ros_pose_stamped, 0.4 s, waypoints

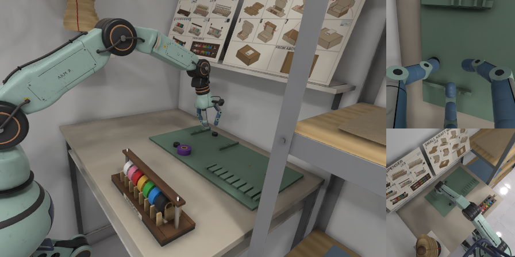R 672 -25 82, 27 -13 -96, -88 37 -29, 39, tips 0 -28 146, 24 14 147, -24 14 146. Base. Camera -11 -727 450, 60 71 -37, 78 -62 8
pose: {position: {x: 0.6721, y: -0.0252, z: 0.0819}, orientation: {x: -0.546, y: 0.825, z: -0.127, w: 0.077}}
gripper: {position: 0.0395}
thumb: {thumb_x: 0.0000, thumb_y: -0.0281, thumb_z: 0.1463}
index: {index_x: 0.0237, index_y: 0.0135, index_z: 0.1469}
middle: {middle_x: -0.0240, middle_y: 0.0139, middle_z: 0.1464}
base: {forward: 0.0000, left: 0.0000, turn_left: 0.000}

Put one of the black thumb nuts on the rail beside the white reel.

pose: {position: {x: 0.7189, y: -0.0060, z: 0.0550}, orientation: {x: -0.597, y: 0.786, z: -0.127, w: 0.097}}
gripper: {position: 0.0402}
thumb: {thumb_x: 0.0000, thumb_y: -0.0283, thumb_z: 0.1464}
index: {index_x: 0.0243, index_y: 0.0137, index_z: 0.1465}
middle: {middle_x: -0.0246, middle_y: 0.0144, middle_z: 0.1462}
base: {forward: 0.0001, left: 0.0003, turn_left: 0.000}
